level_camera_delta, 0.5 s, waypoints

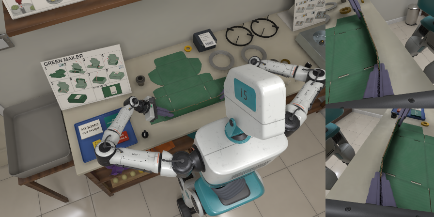R 309 1239 760, -64 65 -42, -54 1 84, 2. L 17 1236 649, 75 65 11, 15 -1 -99, 2. Base. Camera 1280, -2 87 48, 100 2 0

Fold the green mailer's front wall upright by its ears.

R500500501499500501498 L500501500500500500520 B500500500
